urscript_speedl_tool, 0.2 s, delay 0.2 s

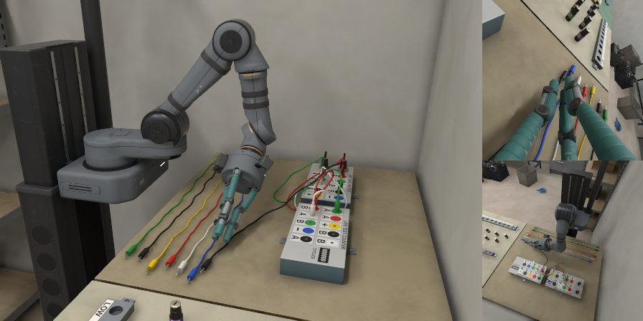R -40 474 792, -29 50 -81, -18 -86 -47, 14. Base. Camera 1340, 0 36 93, 100 -1 0

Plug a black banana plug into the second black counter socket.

speedl(in_tool([-0.009, -0.002, 0.102, -0.01, -0.15, -0.20]), a=5)
rq_move(227)
set_base([0.000, 0.000, 0.00])
